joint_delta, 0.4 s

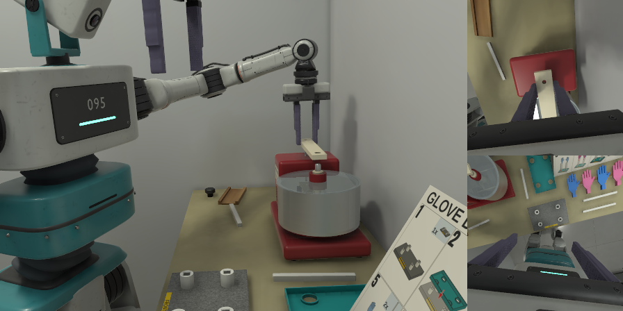R joints 153 0 -103 73 -27 99 -109, 300 56 1285, 0 0 -100, 0 -100 0, 128. L joints 108 79 -93 77 90 -105 112, 415 570 1053, 0 0 -100, 92 40 0, 37. Torso joints 383. Base. Camera 685 -613 1281, -38 90 -22, 92 38 -5

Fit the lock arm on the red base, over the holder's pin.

L485509498506505520499490 B500500500
